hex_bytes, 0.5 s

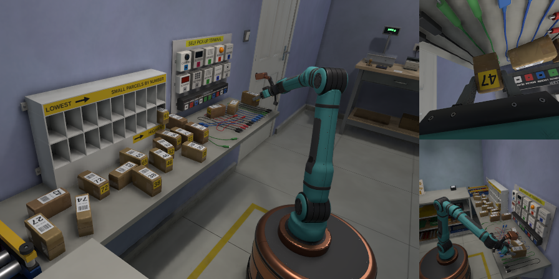R 377 630 1894, -60 60 52, -66 0 -75, 52. Base. Camera 728, 4 46 89, 100 -9 0

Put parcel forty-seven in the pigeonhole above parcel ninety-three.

7CC8317CE800800800901800800800
